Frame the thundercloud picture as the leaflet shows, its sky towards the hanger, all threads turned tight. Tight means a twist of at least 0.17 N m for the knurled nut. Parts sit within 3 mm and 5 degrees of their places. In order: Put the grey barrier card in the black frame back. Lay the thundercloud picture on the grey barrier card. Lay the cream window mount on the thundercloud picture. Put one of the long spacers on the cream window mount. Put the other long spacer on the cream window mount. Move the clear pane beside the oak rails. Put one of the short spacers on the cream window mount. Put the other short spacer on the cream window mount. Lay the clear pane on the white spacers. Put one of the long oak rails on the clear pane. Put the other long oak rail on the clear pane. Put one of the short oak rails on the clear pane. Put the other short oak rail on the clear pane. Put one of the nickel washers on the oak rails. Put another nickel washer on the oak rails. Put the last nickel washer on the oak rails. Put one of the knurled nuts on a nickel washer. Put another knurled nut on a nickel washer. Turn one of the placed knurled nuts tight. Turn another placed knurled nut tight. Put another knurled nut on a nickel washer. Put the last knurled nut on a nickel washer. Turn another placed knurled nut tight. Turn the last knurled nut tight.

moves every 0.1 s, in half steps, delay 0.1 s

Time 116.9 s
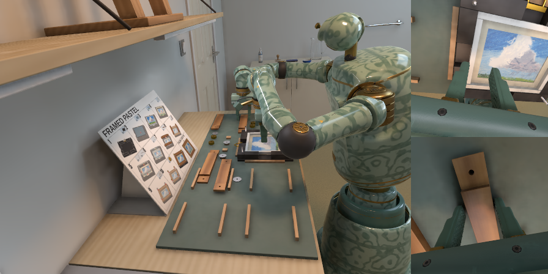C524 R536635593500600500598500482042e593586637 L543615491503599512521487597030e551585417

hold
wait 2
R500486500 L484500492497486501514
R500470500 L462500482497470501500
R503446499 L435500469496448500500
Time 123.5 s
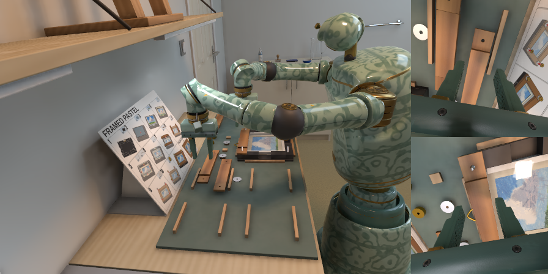C524 R529617528500600500598500480045e564576589 L488615465500600500402500521044e547575426

R503498499 L506532519
L508546524500498500500
L509552522
L505546515
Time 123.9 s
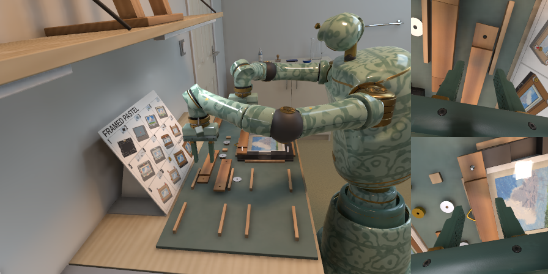C524 R529617528500600500598500480045e564576589 L489621468500600500402500520044e546578427

L502532505
L502522501
L503514499
L502506501
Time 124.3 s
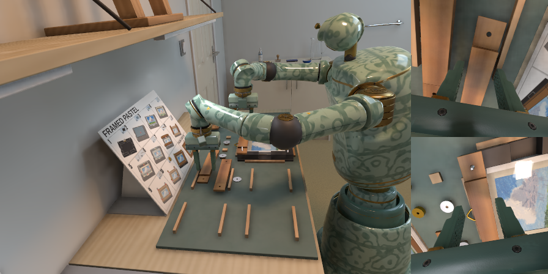C524 R529617528500600500598500480045e564576589 L489630470500600500402500520044e546582427

L500506500500500500482
hold
L503506499
hold
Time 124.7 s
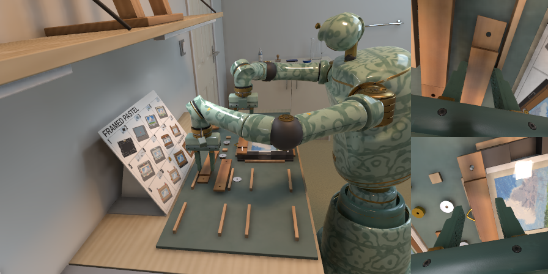C524 R529617528500600500598500480045e564576589 L489630470499600500402499520035e546583427

hold
hold
L503506499501500498510
L503506499501500498509
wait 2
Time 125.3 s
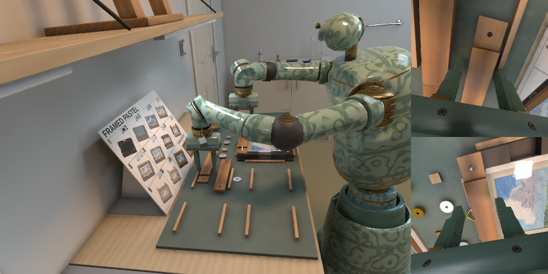C524 R529617528500600500598500480045e564576589 L490630470499600501402499520044e546583426

L500504500
hold
L500496500
L500484500
L500464500
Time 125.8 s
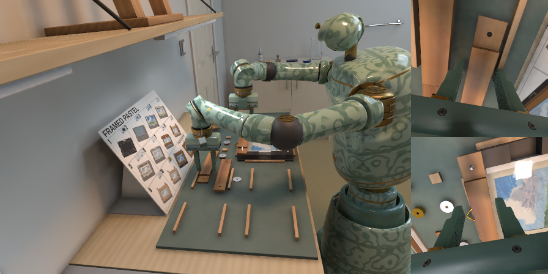C524 R529617528500600500598500480045e564576589 L489630470500600500402500520044e546583427

L502448501
L500444496
L499452487
L497464480
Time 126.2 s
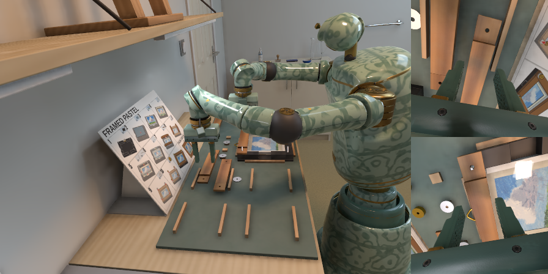C524 R529617528500600500598500480045e564576589 L489620470500600501402500520044e546577427

L496478475500502500500
L499490480
L499496491
hold
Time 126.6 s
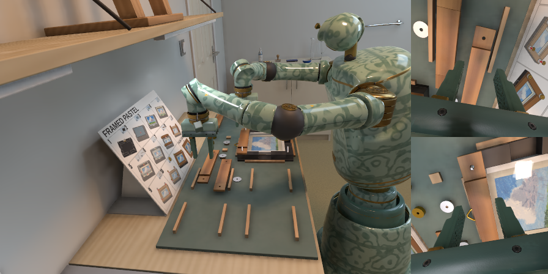C524 R529617528500600500598500480045e564576589 L488615466500600501402500521044e547575426

hold
hold
L504516508
L506534517498498499500
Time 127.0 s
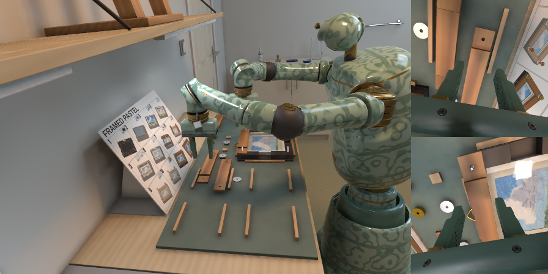C524 R529617528500600500598500480045e564576589 L488615466500600501402500521044e547575426

L507548522
L508552520
L506546513499498502500
L502532505
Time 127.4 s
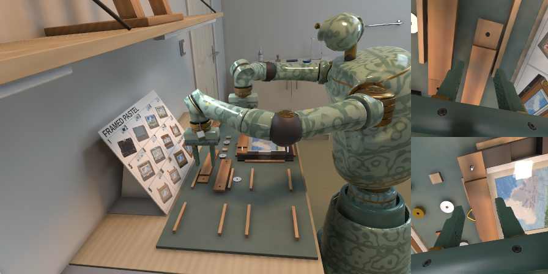C524 R529617528500600500598500480045e564576589 L489626470500600499402500520044e546580427

L502520501
L503514499
L500506500
L500506500501500498482
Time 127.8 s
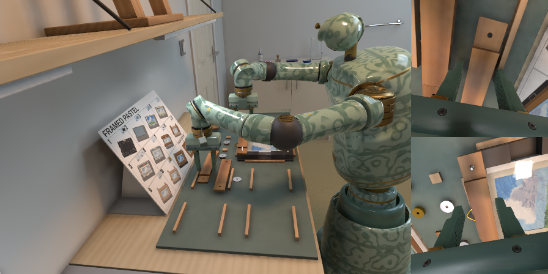C524 R529617528500600500598500480045e564576589 L490630470499600500402499519044e546583427

hold
hold
hold
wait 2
L501506498498500499510
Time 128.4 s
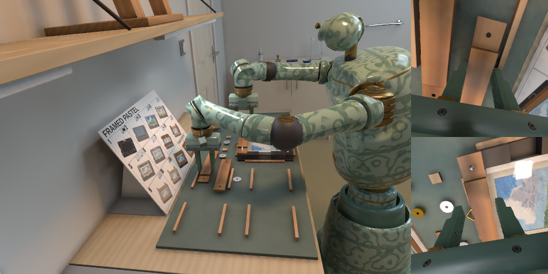C524 R529617528500600500598500480045e564576589 L489630470500600500402500519035e546583427

L501506498498500499509
hold
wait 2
L501504498
L501498498
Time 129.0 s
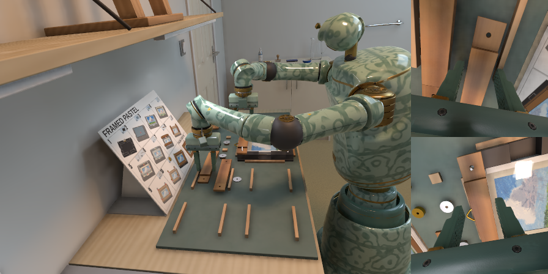C524 R529617528500600500598500480045e564576589 L489630470499600500402499519044e546583427

L500484500
L502466501
L502448501
L501444496
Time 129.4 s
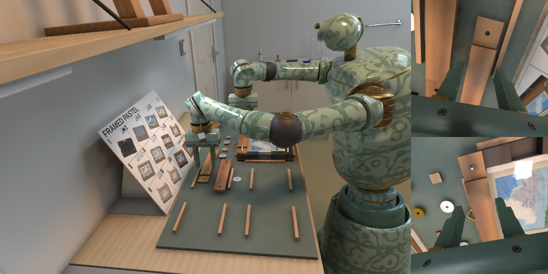C524 R529617528500600500598500480045e564576589 L489625470500600499402500519044e546581427

L499450487
L497464480500502500500
L496478475
L496490482
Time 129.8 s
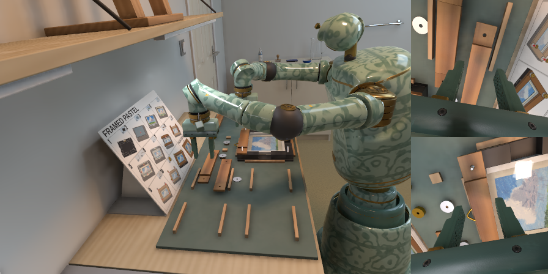C524 R529617528500600500598500480045e564576589 L489616467500600499402500520044e546575427

L499496491
hold
hold
L503516510503500499500
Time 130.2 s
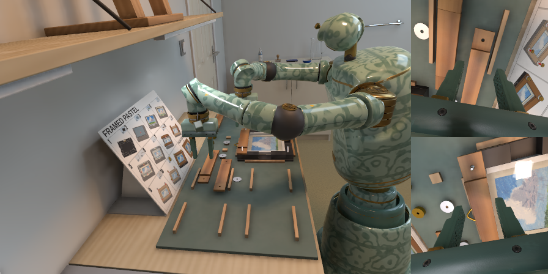C524 R529617528500600500598500480045e564576589 L488615465500600499402500520044e547575426

L506534517
L507548522
L507550522500498500500
L505544515
